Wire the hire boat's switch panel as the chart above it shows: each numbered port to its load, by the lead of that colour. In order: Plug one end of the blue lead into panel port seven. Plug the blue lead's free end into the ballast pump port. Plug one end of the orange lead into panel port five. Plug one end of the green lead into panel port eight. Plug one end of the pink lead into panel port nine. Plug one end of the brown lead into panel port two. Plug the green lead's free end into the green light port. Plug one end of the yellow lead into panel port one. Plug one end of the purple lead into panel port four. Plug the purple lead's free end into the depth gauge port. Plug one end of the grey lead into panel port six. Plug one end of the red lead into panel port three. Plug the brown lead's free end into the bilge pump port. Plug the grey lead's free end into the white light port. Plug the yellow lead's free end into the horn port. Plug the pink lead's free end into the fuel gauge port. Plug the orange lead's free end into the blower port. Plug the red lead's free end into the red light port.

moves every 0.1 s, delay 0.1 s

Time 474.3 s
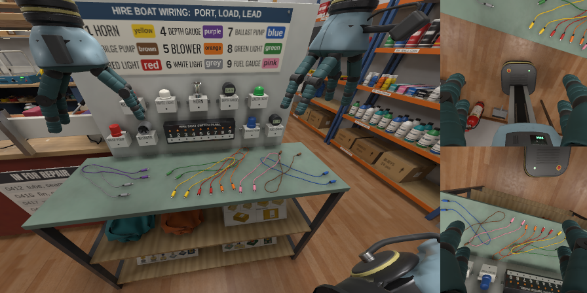C534 R551522328500600500409500459112t519434631i519566631m481566631r481434631e588498269 L444526319500600500591500540112t519566631i519434631m481434631r481566631e434500248 E476534

R499499498 L499500498
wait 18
R501499498
R504499498501501501500
R509499497501501502500
R517499496502502504500 L500499498
R524499494503503506500e518510488
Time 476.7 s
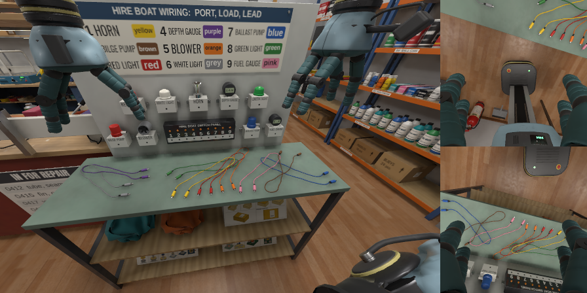C534 R552522328499600501408499460112t519434631i519566631m481566631r481434631e590499268 L444526319500600500591500540112t519566631i519434631m481434631r481566631e434500248 E476534

R531500493503504508500e523515485
R536503491503504510500e527520483
R539507490503504511500e531526483
R540512490504503513500e534533483
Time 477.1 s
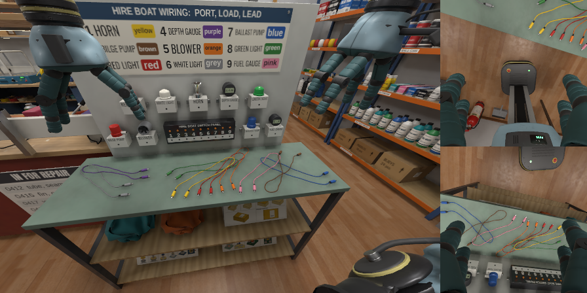C534 R560522326491600504407493463112t519434631i519566631m481566631r481434631e597504264 L444526319500600500591500540112t519566631i519434631m481434631r481566631e434500248 E476534

R538517491504501514500
R534522492503498516500
R527527494503496516500e533551495
R517531497504492516500e529553502
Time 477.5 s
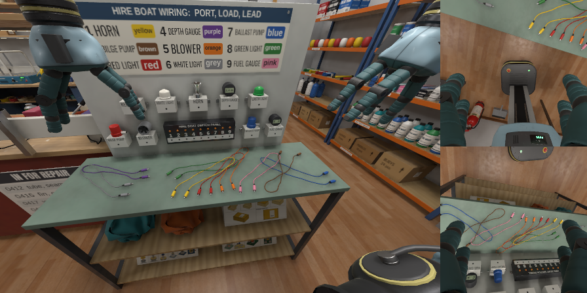C534 R573526324475596509409480465112t519434631i519566631m481566631r481434631e609517258 L444526319500600500591500540112t519566631i519434631m481434631r481566631e434500248 E476534

R505532501504489515500e525557510
R492531504505485514500e519556519
R480528506506482512500e513553528
R470528509506479509500e507548535
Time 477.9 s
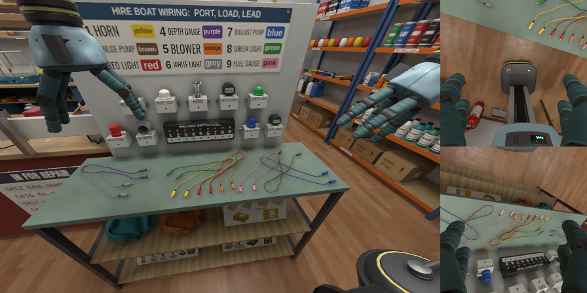C534 R578537324455589510418464456112t519434631i519566631m481566631r481434631e618536260 L443526319500600500591500540112t519566631i519434631m481434631r481566631e434500248 E476534

R462533513504479504500e501541541
R458542516501481498500e496531542
R456548516500483493500e493523540
R456549513500484490500e490516537 Le502503502
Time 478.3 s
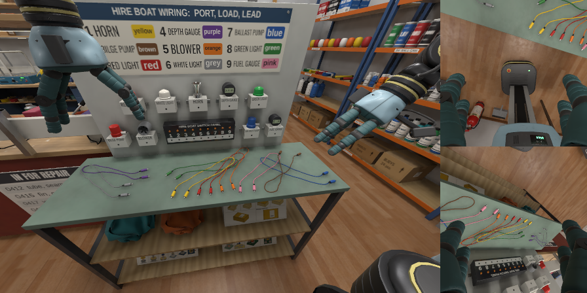C534 R566550328446584501436460434112t519434631i519566631m481566631r481434631e620551273 L443526319500600500591500540112t519566631i519434631m481434631r481566631e434500248 E476534

R458547509501485487500e489508535
R461543505502485486500e488501531
R465539501503485484500
R470535499505485484500
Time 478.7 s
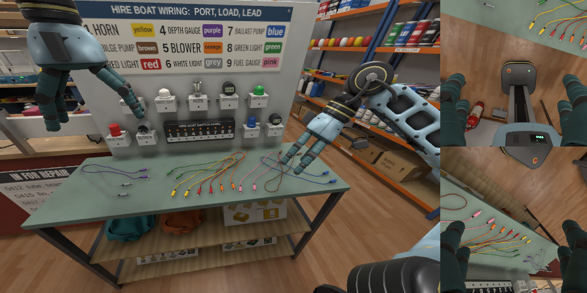C534 R554564332456590493444467424112t519434631i519566631m481566631r481434631e616554284 L444526319500600500591500540112t519566631i519434631m481434631r481566631e434500248 E476534

R475531498506486484500e487493524
R481527498506488485500e488493519
R487523497506489485500e489493516
R492520497506491486500e492482509 Le500502502
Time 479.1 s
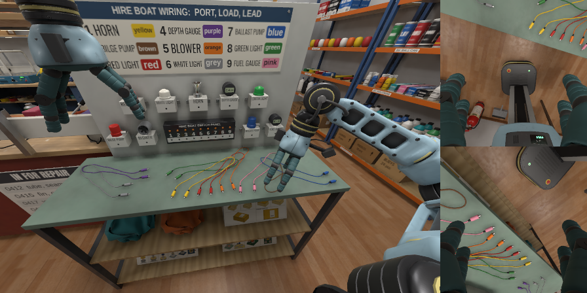C534 R544576332475597492453481414112t519434631i519566631m481566631r481434631e612552293 L444526318500600500591500540112t519566631i519434631m481434631r481566631e434500248 E476534

R496516498506492488500e494480505
R499513498505494489500e496479502
R502511499505495490500e496481501
R503508499504497492500
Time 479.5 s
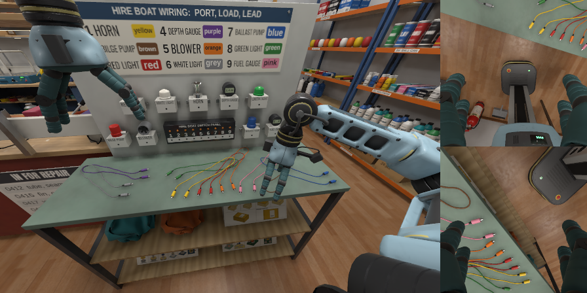C534 R541584332490599496461492408112t519434631i519566631m481566631r481434631e609548296 L444526318500600500591500540112t519566631i519434631m481434631r481566631e434500248 E476534

R502505498502498495500
R501502498501499497500
hold
hold
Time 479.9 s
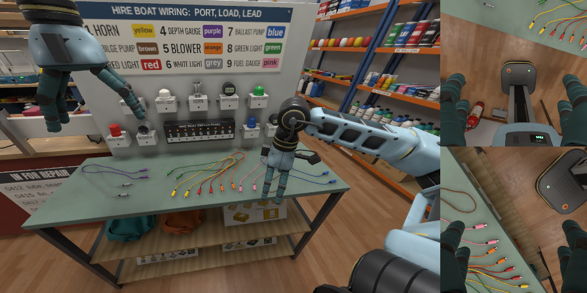C534 R542586332499600500464499407112t519434631i519566631m481566631r481434631e609545296 L444526319500600500591500540112t519566631i519434631m481434631r481566631e434500248 E476534

hold
hold
hold
R499499498
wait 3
R500499498t500507500i500493500m500493500r500507500 L494506494500495500500t500493500i500507500m500507500r500493500
Rt500512500i500488500m500488500r500512500 L488512489500491500500t500488500i500512500m500512500r500488500e480495486
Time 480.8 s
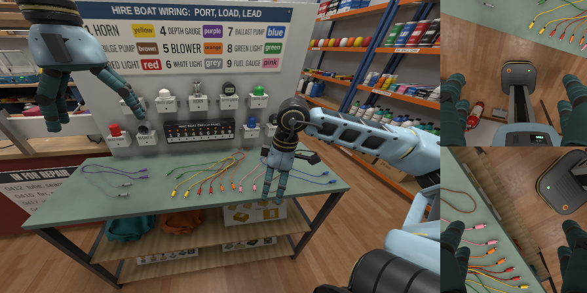C534 R542586332500600500464500407112t519434631i519566631m481566631r481434631e609545296 L444526318500600500591500541112t519566631i519434631m481434631r481566631e434500248 E476534

Rt500511500 L482518484500486500500t500488500i500512500m500512500r500488500e469495480
Rt500511500i500489500m500489500r500511500 L479522480500484500500t500489500i500511500m500511500r500489500e462499479
Rt500511500i500489500m500489500r500511500 L477525478500481500500t500489500i500511500m500511500r500489500e460503478
Rt500511496i500489498m500489498r500511498 L476527477500479500500t500489495i500511497m500511497r500489497e458507478
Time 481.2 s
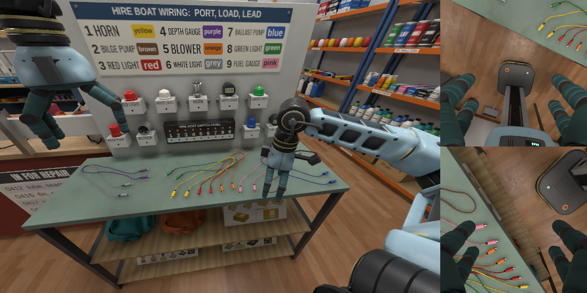C534 R542586332500600500464500407091t519447631i519554631m481554631r481446631e609545296 L439532315500600500585500553090t519553631i519446631m481446631r481554631e426499242 E476534

Rt500511489i500489492m500489492r500511492 L474528475500478500500t500489489i500511492m500511492r500489492e457510477
Rt500516482i500487486m500487486r500512486 L473530473500477500500t500483482i500513485m500514485r500486485e457514476
Rt500514484i500485483m500485483r500515483 L471532471500475500500t500486485i500515483m500515483r500484483e457518475
Rt500511489i500487486m500487486r500513486 L470534470500474500500t500489489i500513486m500513486r500487486e457523476
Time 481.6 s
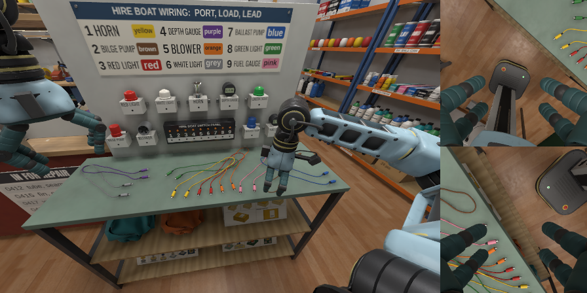C534 R542587332500600500464500407055t519466618i519538623m481537623r481462623e609545296 L429543306500600500566500575054t519533618i519463622m481463622r481537622e411501234 E476534

Rt500509494i500490490m500490490r500510490 L469535470500474499500t500492494i500510490m500509490r500491490e458527476
Rt500507497i500491494m500491494r500509494 L469536470499473500500t500493496i500509494m500509494r500492494e462528474
Rt500502498i500493496m500493496r500507496 L469535469499473500500t500498498i500507497m500507497r500493497e465530473
Rt500503499i500498498m500498498r500502498 L470535469499473500500t500497500i500503499m500503499r500497499e469530472
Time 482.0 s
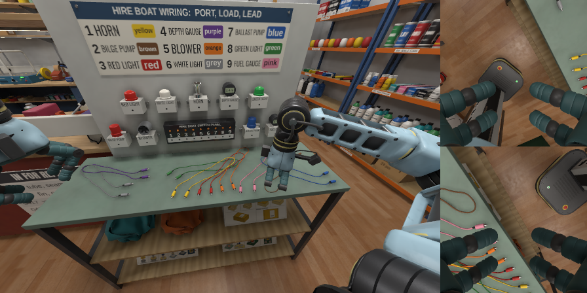C534 R543586332500600500464500407031t519478610i519524611m481524611r481475611e609545296 L419555296500600501540499592031t519522609i519476610m481476610r481524610e397510224 E476534

Ri500497499m500497499r500503499 L471535469500473500500t500499500i500501499m500501499r500499499e471534472
Rt500502499i500497498m500497498r500503498 L472535469500473500500t500497499i500503498m500503498r500497498e475534471
Rt500501500i500499500m500499500r500501500 L473534470499474500500t500499500i500502500m500502500r500498500e479534472
Ri500499500m500499500r500501500 L474533471499475500500i500501500m500501500r500499500e482536473
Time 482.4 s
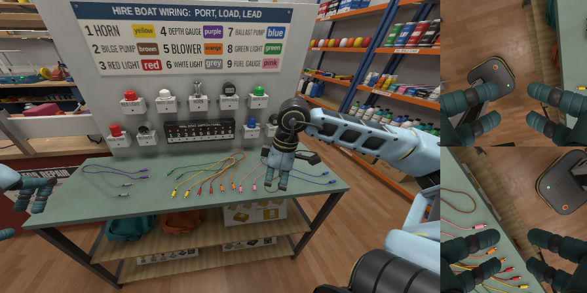C534 R543586332500600500464500407025t519479609i519521609m481521609r481479609e609545296 L409567286500600501508499600025t519520609i519479609m481479609r481521608e386521214 E476534

L476532473499476500500
L478530474499478500500
L480527476499480501500
L482525478499481501500e493531479
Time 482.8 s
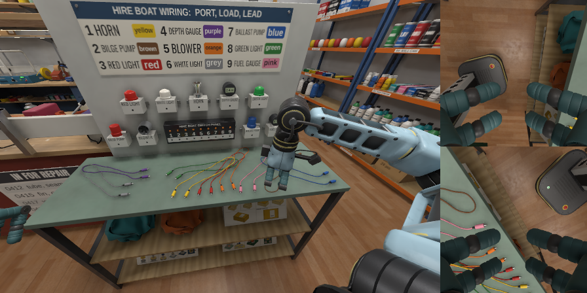C534 R543586332500600500464500407025t519480609i519521609m481521609r481479609e609545296 L402577278501600501483500599025t519520609i519479609m481480609r481521609e381533204 E476534

L483522480500483501500
L486519483500485500500
L491512488500490500500
hold
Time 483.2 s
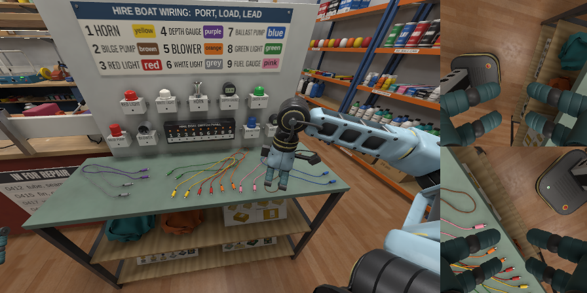C534 R543586332500600500464500407025t519480609i519520609m481520609r481479609e609545297 L395586270501600501461499592025t519520609i519479609m481479609r481521609e379544197 E476534

hold
hold
hold
hold
hold
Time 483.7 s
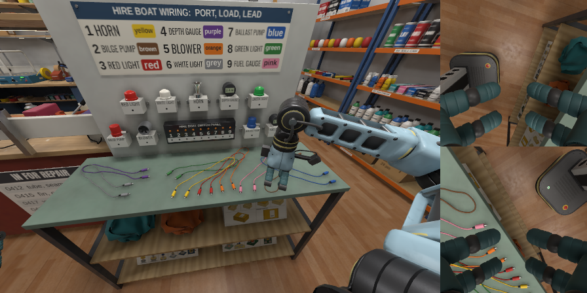C534 R542586332500600500464500407025t519480609i519520609m481520609r481479609e609545297 L395587269500600500459500591025t519520609i519479609m481479609r481521609e379546196 E476534

R501500499 L500499498
hold
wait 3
B506502496
B516504488
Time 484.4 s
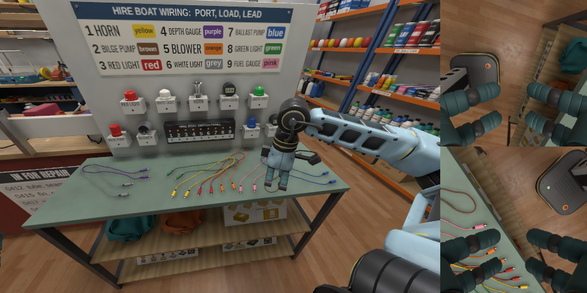C534 R543586332500600500464500407025t519480609i519520609m481520609r481479609e609545296 L395587269500600500459500591025t519520609i519479609m481479609r481521609e379546195 E476534

B528507480
B538510473
B547512466
B553513461
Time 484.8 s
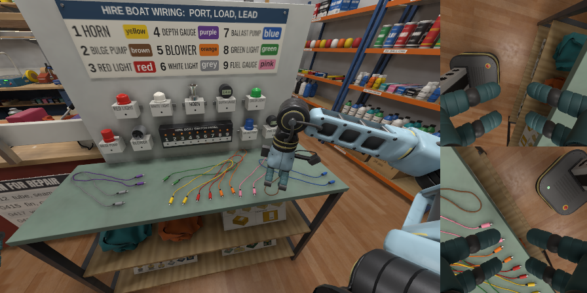C534 R542586332500600500464500407025t519480609i519520609m481520609r481479609e607545298 L394586270500600501459499591025t519520609i519479609m481479609r481521609e376546200 E476534

B557513459
L501499500 B558513459
B557513460
B552513462
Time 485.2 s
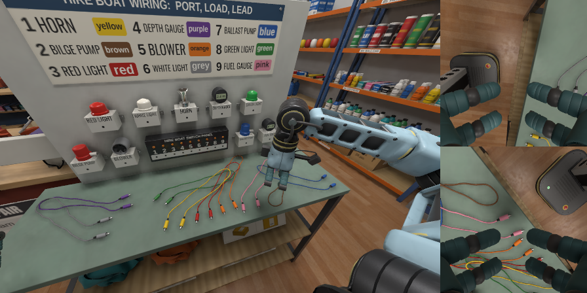C534 R543586332500600500464500407025t519480609i519520609m481520609r481479609e608545298 L395587269500600500459500591025t519520609i519479609m481479609r481521609e377546200 E476534

B545511467
B536509474
B526507482
B514504490
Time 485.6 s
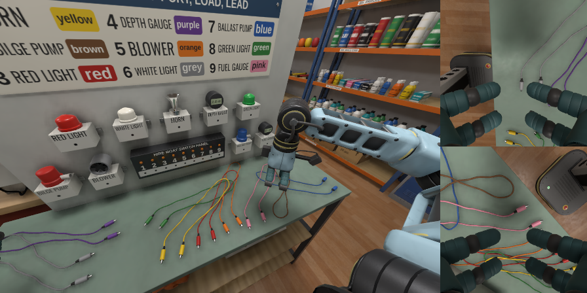C534 R543586331500600500464500407025t519480609i519520609m481520609r481479609e610545295 L395587269501600500459500591025t519520609i519479609m481479609r481521609e380546194 E476534

hold
hold
hold
R500500501
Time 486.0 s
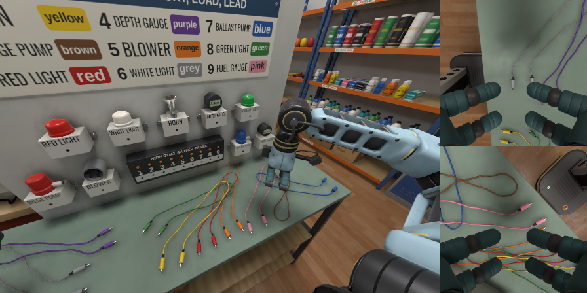C534 R543586331500600500464500407025t519480609i519520609m481520609r481479609e609546296 L395586269500600500459500591025t519520609i519479609m481479609r481521609e379546195 E476534

hold
hold
hold
hold
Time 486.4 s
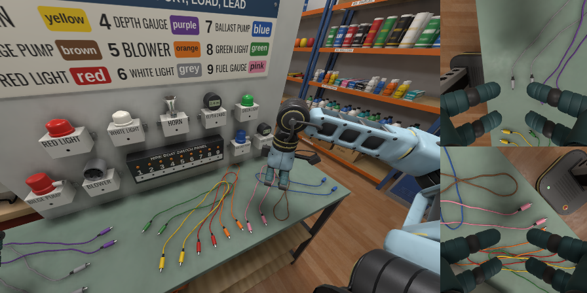C534 R543586332500600500464500407025t519480609i519520609m481520609r481479609e609545296 L395587269500600500459500591025t519520609i519479609m481479609r481521609e379546195 E476534

E509505
E532519
E562536
E583549
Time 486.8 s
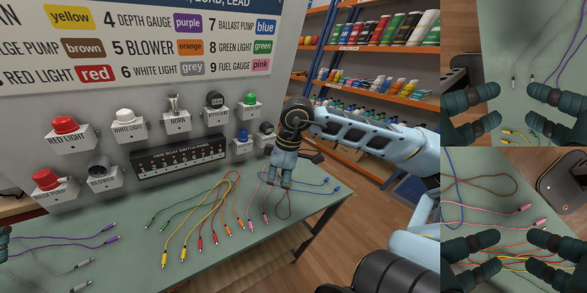C535 R546586331500600500461500408025t519480609i519520609m481520609r481479609e611545293 L396586273500600500462500593025t519520609i519479609m481479609r481521609e378545200 E479535

E584549
E561536
hold
hold
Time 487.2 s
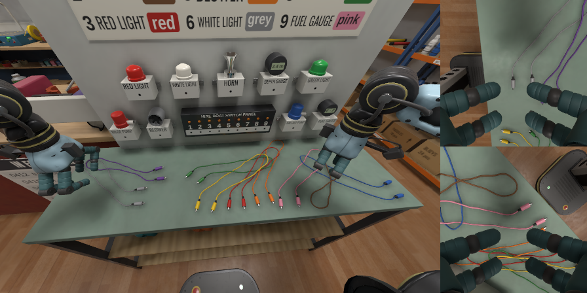C546 R576582313500600500433500425025t519480609i519520609m481520609r481479609e626541256 L415582307500600500494500600025t519520609i519479609m481479609r481521609e375542243 E497546

hold
hold
hold
hold
R509503497500507500500
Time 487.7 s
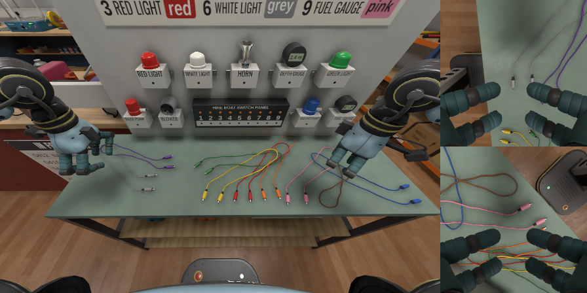C548 R580582310500600500430500429025t519480609i519520609m481520609r481479609e627541251 L419582311500600500499500600025t519520609i519479609m481479609r481521609e375541250 E500548

R520507494500516500500
R538514490500530500500
R553519487500541500500
R563523486500549500500e503541463
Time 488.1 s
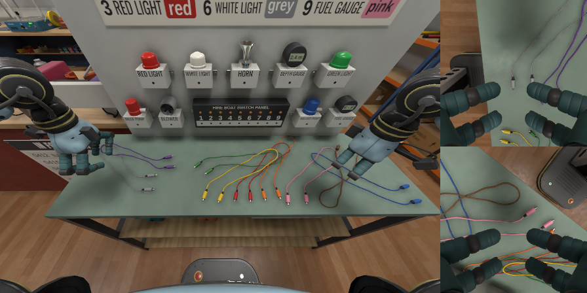C548 R586584308499600500420500440025t519480609i519520609m481520609r481479609e628546247 L419582311501600500499500600025t519520609i519479609m481479609r481521609e376541250 E500548

R567525486500553499500
R569525486499555498500
R569525487499555498500
R569525489499555498500
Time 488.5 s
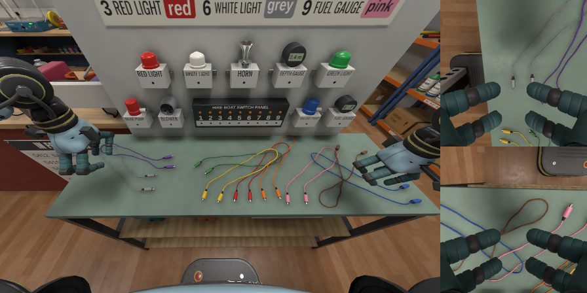C548 R610593304498600500400498504025t519480609i519520609m481520609r481479609e628559234 L419582311501600500499500600025t519520609i519479609m481479609r481521609e375541250 E500548

R570525491499555498500
R571525492500555498500
R571525493500555498500
R571526494500555498500
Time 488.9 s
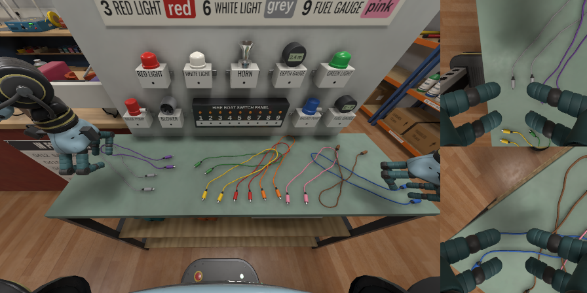C548 R634602301499600500422499563025t519480609i519520609m481520609r481479609e627563227 L419582311501600500499500600025t519520609i519479609m481479609r481521609e375541250 E500548

R569527495500553498500e502495508
R558533496500544498500e502496510
R544537497500533498500e501498509
R526534498500519498500
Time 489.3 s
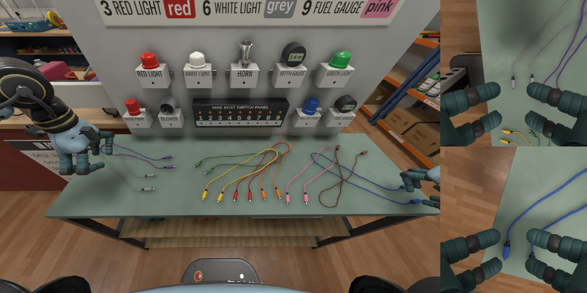C548 R654610300498600500465500594025t519480609i519520609m481520609r481479609e628561229 L419582311500600500499500600025t519520609i519479609m481479609r481521609e375541250 E500548

R513527498501509498500
R504515499 L499500499
R500507499501501499500
hold
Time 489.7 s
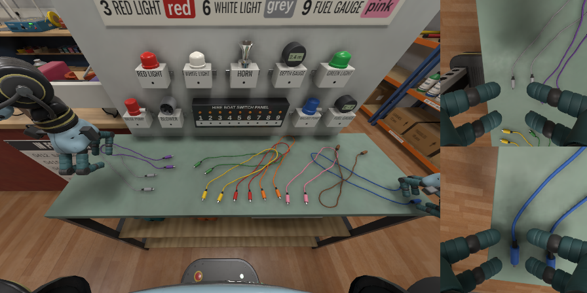C548 R660620300499600500481500598025t519480609i519520609m481520609r481479609e628561231 L419582311500600500499500600025t519520609i519479609m481479609r481521609e375541250 E500548

hold
hold
R500504500
R501509500
R501514501
